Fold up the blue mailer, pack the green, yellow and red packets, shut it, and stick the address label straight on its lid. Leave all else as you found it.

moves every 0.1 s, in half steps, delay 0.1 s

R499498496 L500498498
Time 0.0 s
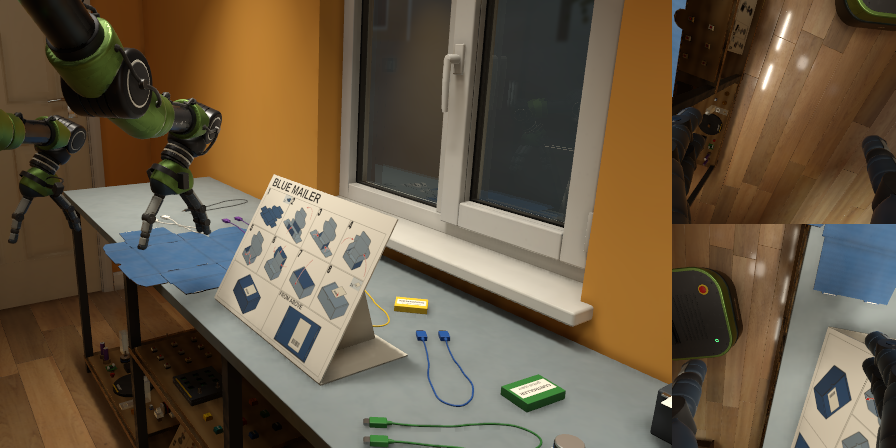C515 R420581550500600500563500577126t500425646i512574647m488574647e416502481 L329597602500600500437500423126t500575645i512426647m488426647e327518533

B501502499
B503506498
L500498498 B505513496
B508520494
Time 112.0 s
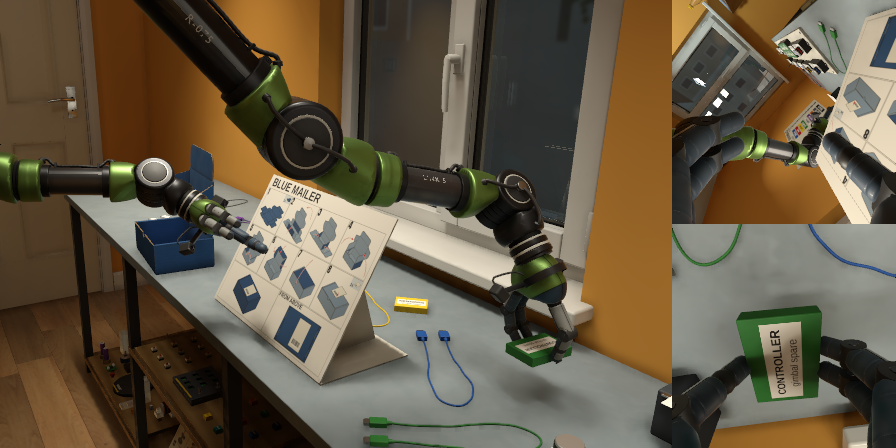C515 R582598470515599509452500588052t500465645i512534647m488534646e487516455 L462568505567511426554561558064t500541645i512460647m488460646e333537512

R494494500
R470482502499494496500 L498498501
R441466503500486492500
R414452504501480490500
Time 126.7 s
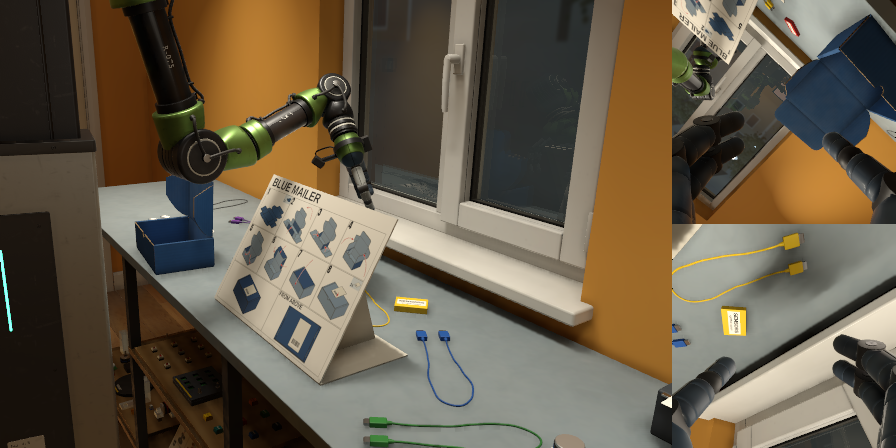C515 R526571574531595508502490600080t500451645i512548646m488548646e438536537 L359568573589511544459560568064t500541645i512460647m488460646e316537451

R603594438487536536500
R587604434485530536500
R571612431
R551606435494506514500
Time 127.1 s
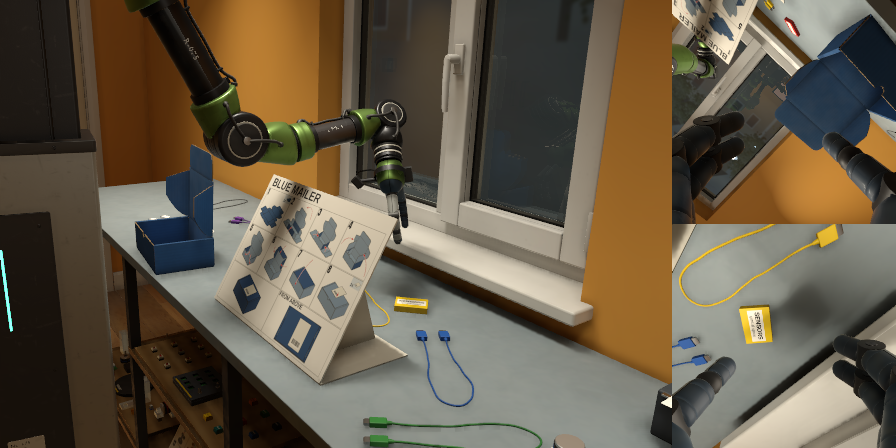C515 R539585565516599498518499598080t500451645i512548646m488548646e457527542 L359568573589511544459560568064t500541645i512460647m488460646e316537451

R529576451
hold
R504514488500498498500
hold
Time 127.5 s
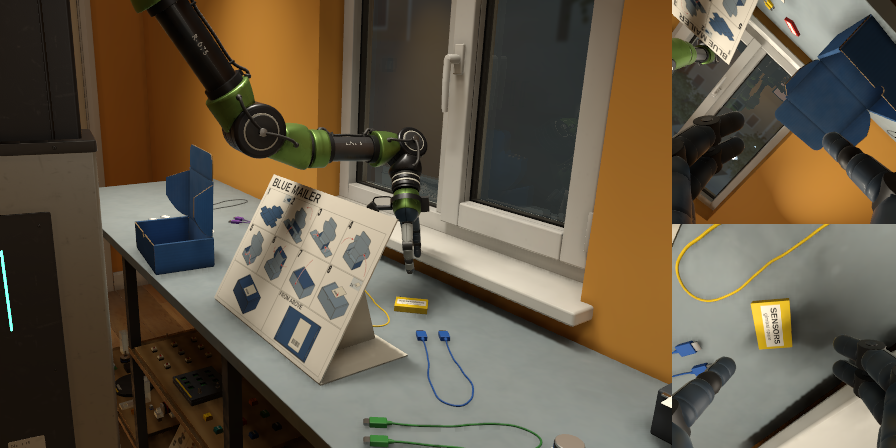C515 R543595559513599498518500598080t500451645i512548646m488548646e461525542 L359568573589511544459560568064t500541645i512460647m488460646e316537451

hold
hold
R502536488500502500500t500501500i500499500m500499500
R504572478t500505500i500496500m500496500
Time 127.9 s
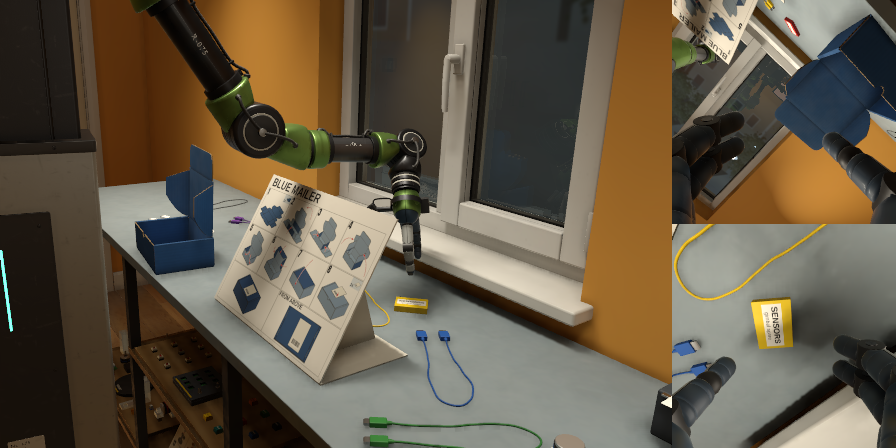C515 R543597559513599497518500598080t500451645i512548646m488548646e461525542 L359568573589511544459560568064t500541645i512460647m488460646e316537451

R504606474500504500500t500504500
R502614478t500505500i500496500m500496500
R500596486i500497500m500497500
R498570492t500505500i500496500m500496500
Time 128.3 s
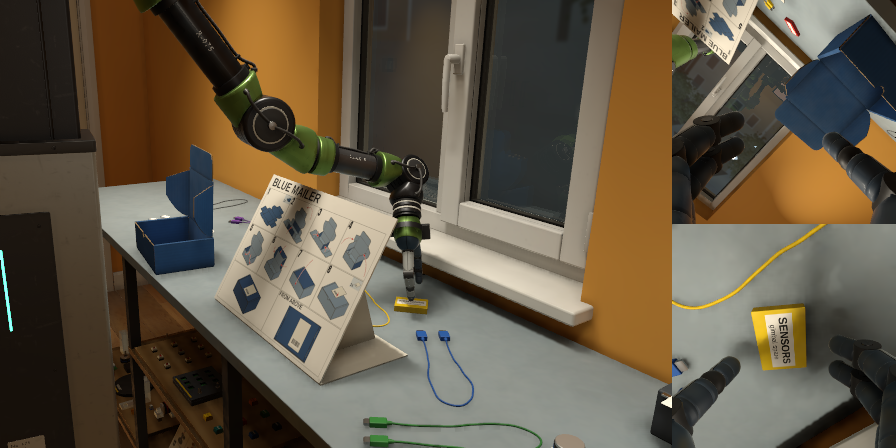C515 R544613556513599497519501598071t500456645i512544646m488544646e468521543 L359568573589511544459560568064t500541645i512460647m488460646e316537451

R498538496t500511499i500491500m500491500
Rt500503500i500497500m500497500
Rt500498500i500501500m500501500
R496502496t500497500i500500501m500501500
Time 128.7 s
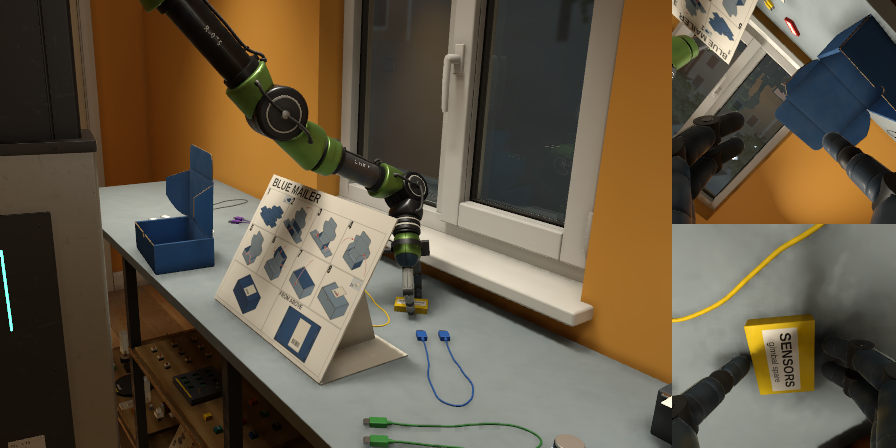C515 R544617556514599497519500598061t500461645i512540646m488539646e472517545 L359568573589511544459560568064t500541645i512460647m488460646e316537451

Rt500499500
hold
Rt500502500i500499500m500499500
R496502498t500507500i500495500m500495500
Rt500512498i500490499m500490499
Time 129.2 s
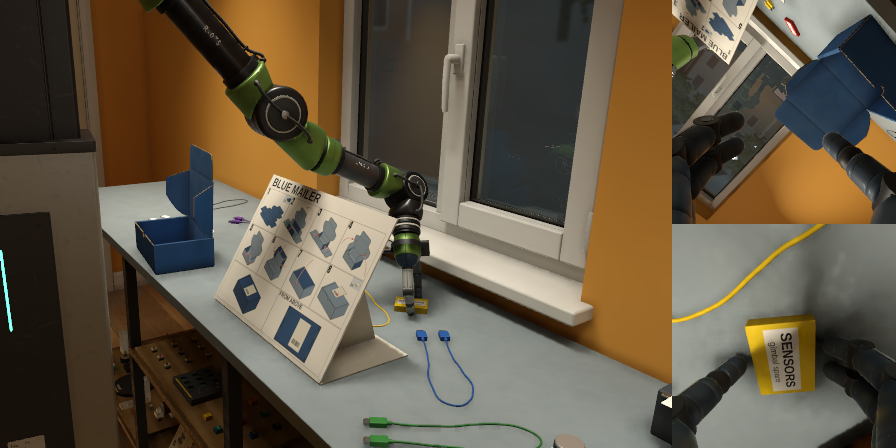C515 R544617556514599498519499598061t500461645i512540646m488539646e472518544 L359568573589511544459560568064t500541645i512460647m488460646e316537451

Rt500516497i500486498m500487498
Rt500512498i500487499m500490499
Rt500495502i500499501m500501501
Rt500499501i500499501m500499500
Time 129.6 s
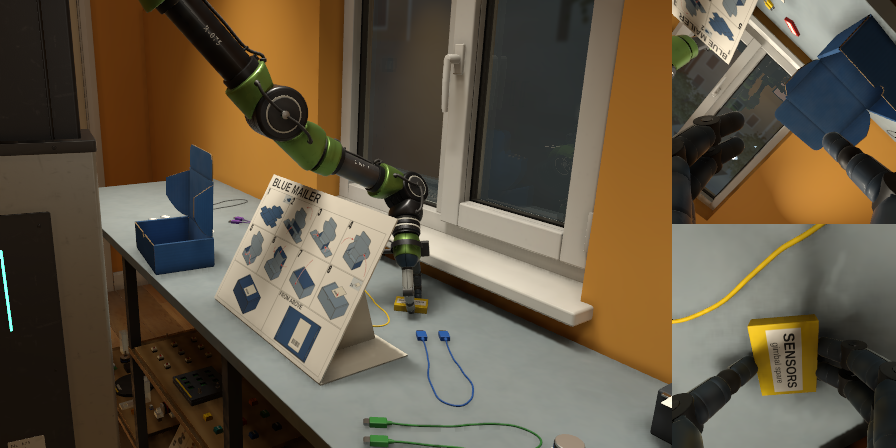C515 R544617556514599498519500598048t500468645i512533646m488533646e472518544 L359568573589511544459560568064t500541645i512460647m488460646e316537451

Rt500506499i500495500m500495499
Rt500514497i500490499m500490498
Rt500515496i500488498m500488498
Ri500487498m500487498
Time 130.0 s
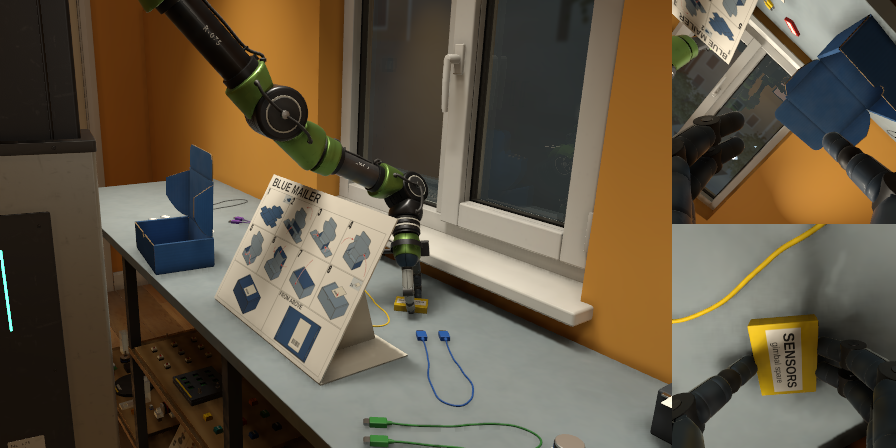C515 R544617556514599498519500598045t500471644i512533646m488533646e472518544 L359568573589511544459560568064t500541645i512460647m488460646e316537451

Rt500513497
Ri500487498
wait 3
R498466496
R498428496
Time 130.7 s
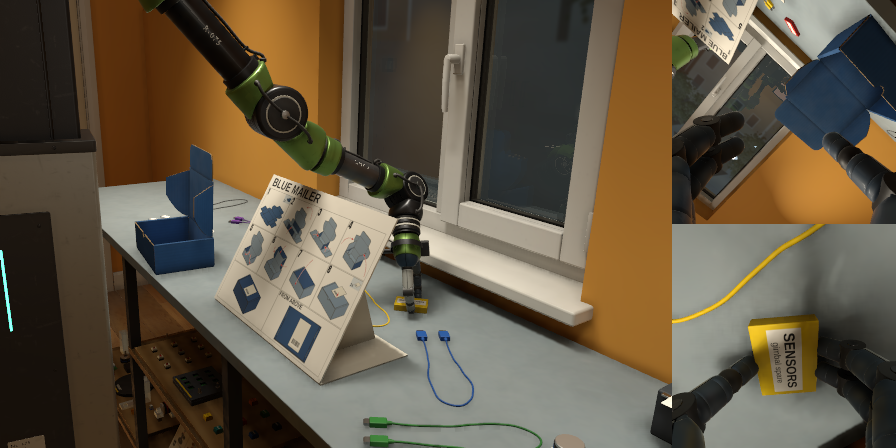C515 R544616556514599497519500598044t500471645i512532646m488532646e471518544 L359568573589511544459560568064t500541645i512460647m488460646e316537451

R498390504500504500500
R496368516500514500500
R495362532502522496500
R495362550506532490500
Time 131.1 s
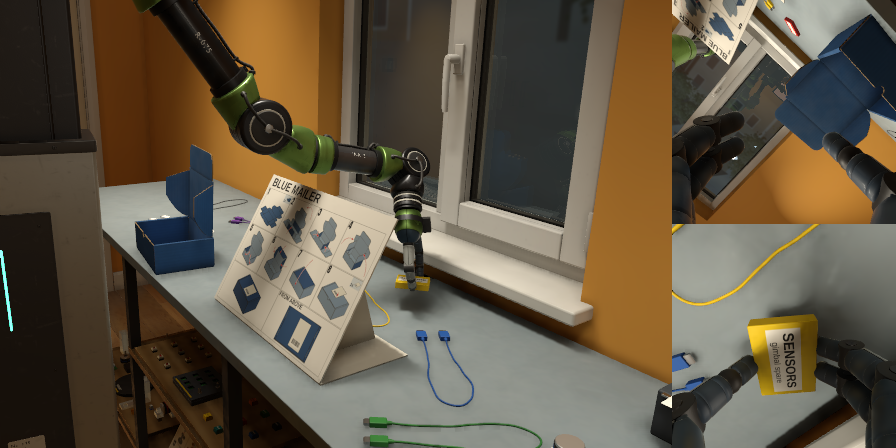C515 R544599557514599497524500597044t500471645i512532646m488532646e463524542 L359568573589511544459560568064t500541645i512460647m488460646e316537451

R489372568514530478500
R474380581523520464500
R450394585527502457500
R424404581523482460500
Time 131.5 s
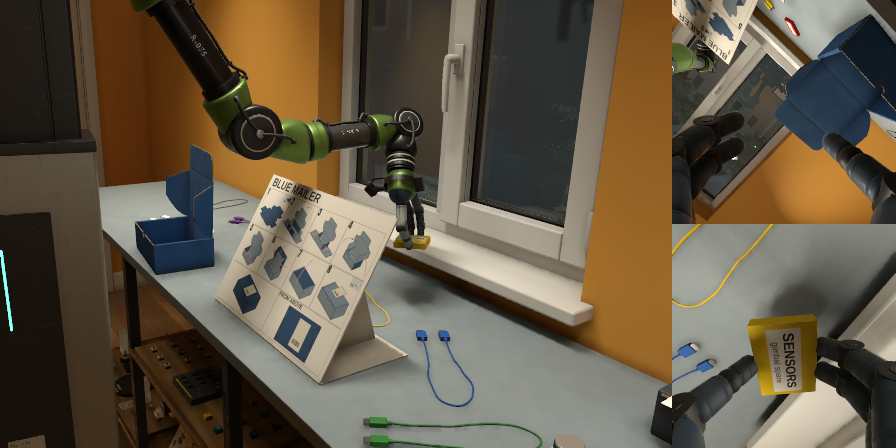C515 R541581569529596504534486593044t500471645i512532646m488532646e455528542 L359568573589511544459560568064t500541645i512460647m488460646e316537451

R401418576513466468500
R385432568502452476500
R377442564494446482500
R373446560490442486500
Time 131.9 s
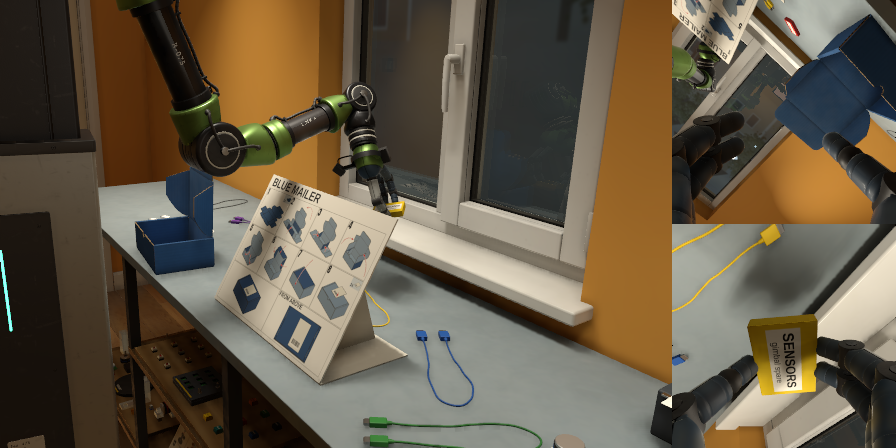C515 R526569581541590515512478597044t500471645i512532646m488532646e438535538 L359568573589511544459560568064t500541645i512460647m488460646e316537451

R371448560488442488500
R369448558486442488500
R369448559486442488500
R371448556488442488500
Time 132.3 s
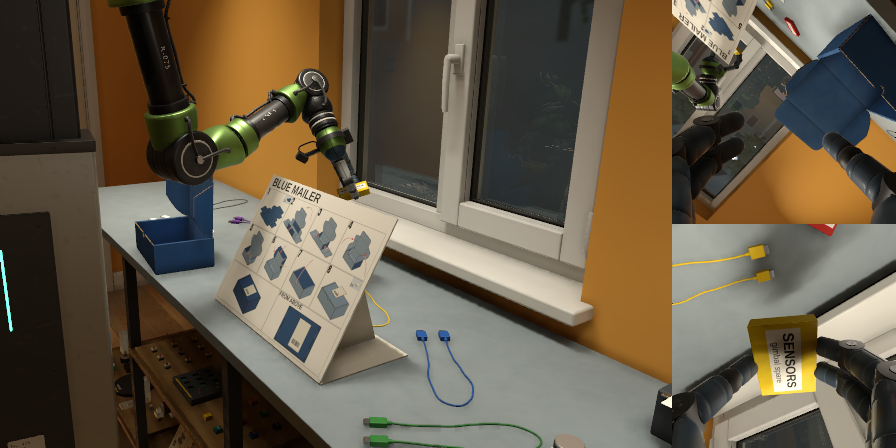C515 R506561590542588522480486597044t500471645i512532646m488532646e427538533 L359568573589511544459560568064t500541645i512460647m488460646e316537451

R371452554488444488500
R369456551490446490500
R365466545492448490500
R361476535496452492500
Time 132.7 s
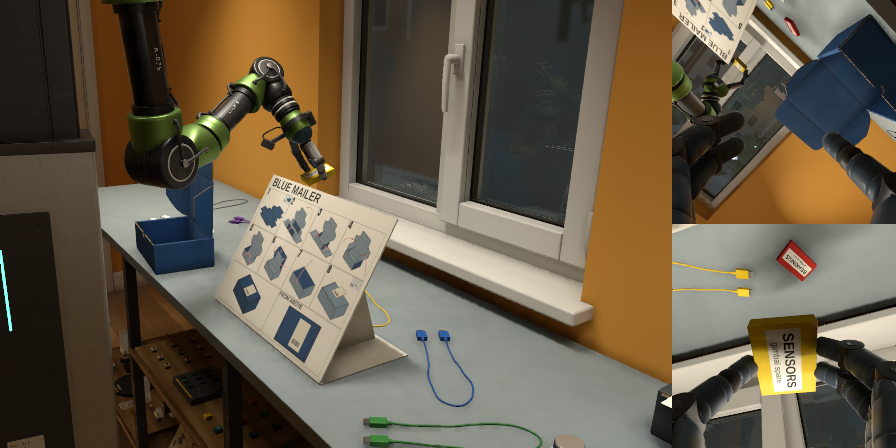C515 R485554599540587528452494587044t500471645i512532646m488532646e420539528 L359568573589511544459560568064t500541645i512460647m488460646e316537451

R356492523500456494500
R354504509504462498500
R354516499508464500500
R354522495512466504500
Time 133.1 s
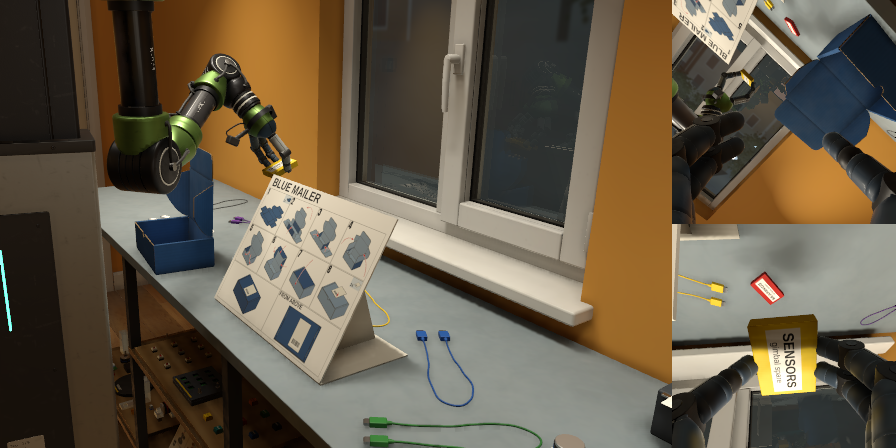C515 R463554602536586537434495575044t500471645i512532646m488532646e415540517 L359568573589511544459560568064t500541645i512460647m488460646e316537451

R354524493512466506500
R354526493514468510500
R354526493512468512500
R356528491512468516500
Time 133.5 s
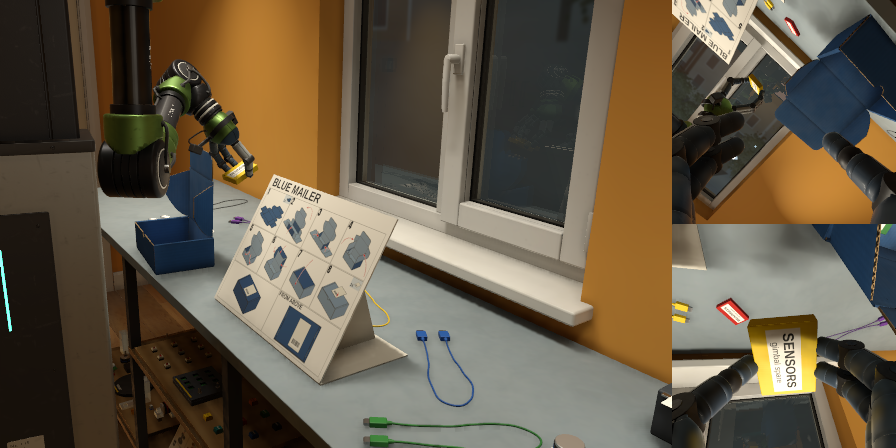C515 R440558602526584548422489561044t500471645i512532646m488532646e417539505 L359568573589510544459560568064t500541645i512460647m488460646e316537451

R356526493512470518500
R356528495510472520500
R360536507506476524500
R370550522501484528500
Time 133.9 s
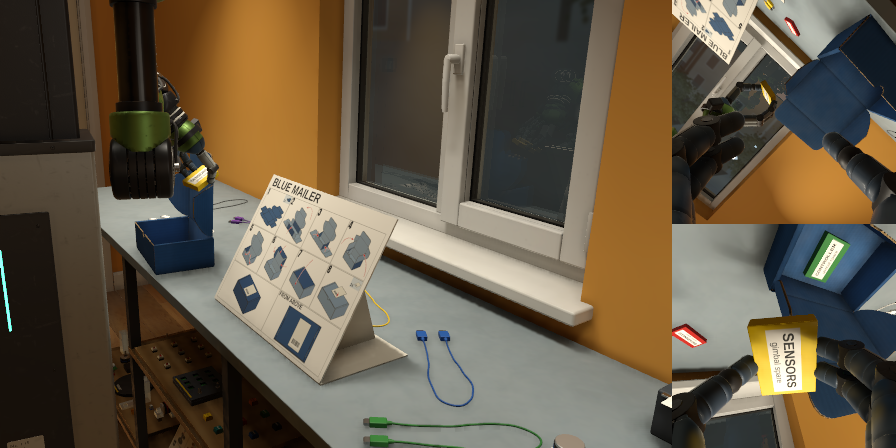C515 R415563602508583556414477547044t500471645i512532646m488532646e422537501 L359568573589510544459560568064t500541645i512460647m488460646e316537451

R393568548493494528500
R421582574484504526500
R450594593478512520500
R468598603474516514500
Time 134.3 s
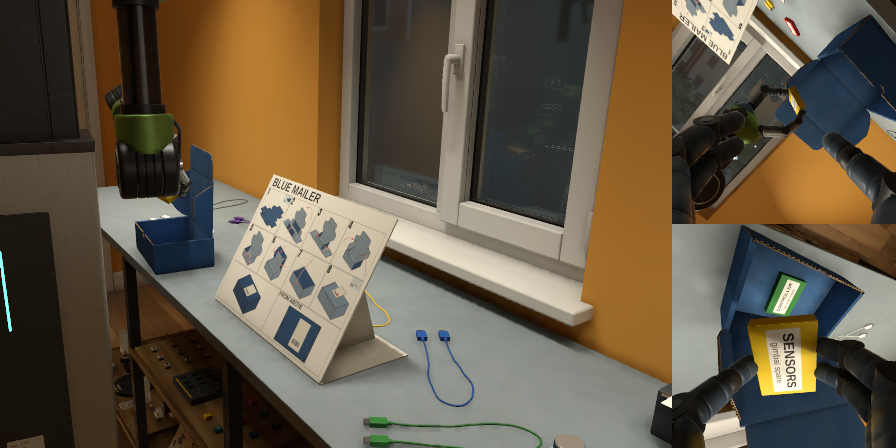C515 R403574610499586551418470549044t500471645i512532646m488532646e419539512 L359568573589511544459560568064t500541645i512460647m488460646e316537451

R478598606472518509500
R482598608470518503500
R488580590474516500500
R493550558
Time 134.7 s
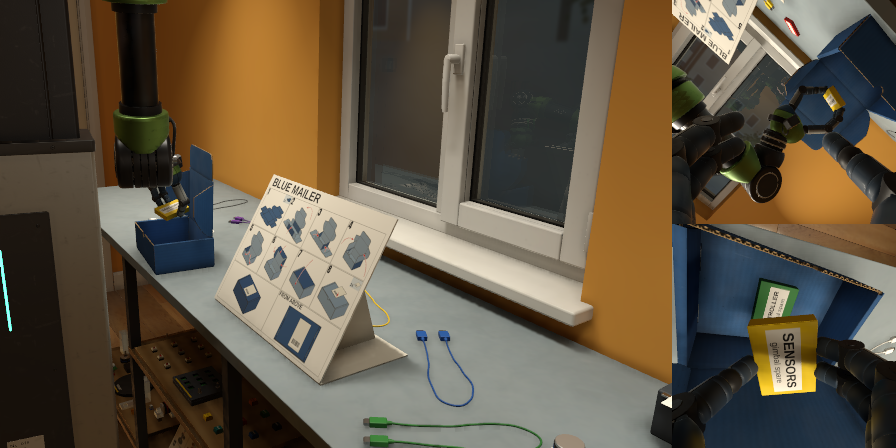C515 R399589627501593537424477560044t500471645i512532646m488532646e411539535 L359568573589511544459561568064t500541645i512460647m488460646e316537451

R496522526490506500500
hold
hold
hold
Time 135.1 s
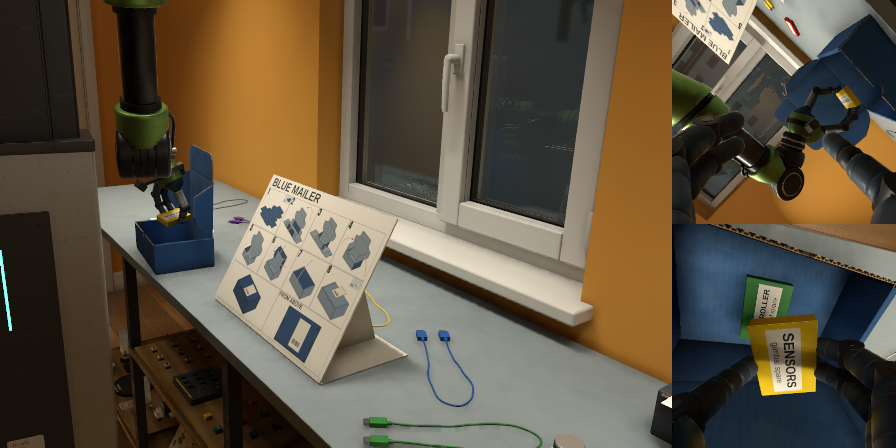C515 R399592630501595533426479563044t500471645i512532646m488532646e410537540 L359568573589511544459560568064t500541645i512460647m488460646e316537451

hold
R500522502492500496500
R500548502482500494500
R500582502470506491500
